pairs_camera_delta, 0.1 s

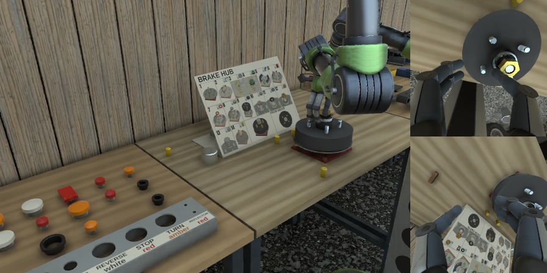R 475 -203 1351, 4 90 43, -2 43 -90, 59, tips 0 -39 145, 12 38 146, -12 37 146. L 380 -72 1202, 5 90 42, 69 -34 64, 48, tips 0 31 145, 12 -34 147, -12 -34 147. Base. Camera 618, -5 -90 -43

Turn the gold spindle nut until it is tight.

R: position x=-3 y=+0 z=+2 rotation rx=-0.1 ry=+0.0 rz=-0.1 grip=+1 thumb thumb_x=+0 thumb_y=+0 thumb_z=+0 index index_x=+0 index_y=+0 index_z=+0 middle middle_x=+0 middle_y=+0 middle_z=+0 | L: position x=-12 y=-11 z=+28 rotation rx=+0.0 ry=-1.0 rz=-0.3 grip=+1 thumb thumb_x=+0 thumb_y=+0 thumb_z=+0 index index_x=+0 index_y=+0 index_z=+0 middle middle_x=+0 middle_y=+0 middle_z=+0 | base forward=+0 left=+0 turn_left=+0.0
